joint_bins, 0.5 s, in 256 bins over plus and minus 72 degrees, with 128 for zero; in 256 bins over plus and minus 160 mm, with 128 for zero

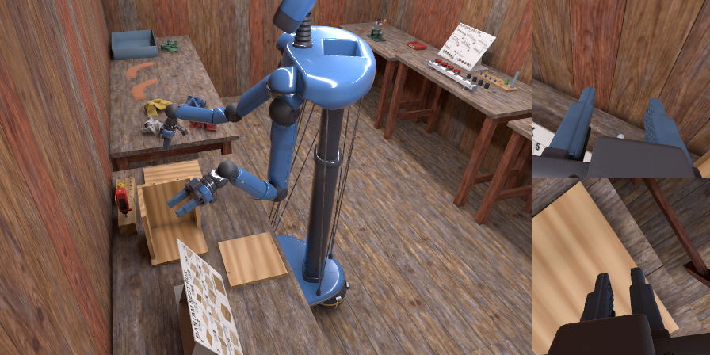R joints 1 41 52 0 -78 0, 726 -228 147, 27 -1 -96, -1 -100 1, 20. L joints 46 -2 140 3 -64 -3, 419 555 411, 70 66 -28, 69 -73 -1, 50. Torso joints 723. Base. Camera 27 1539 1300, 7 -80 -60, -100 -10 2

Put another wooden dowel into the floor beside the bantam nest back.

127 131 122 128 130 128 54 128 127 130 125 129 131 136 128 128 128 128
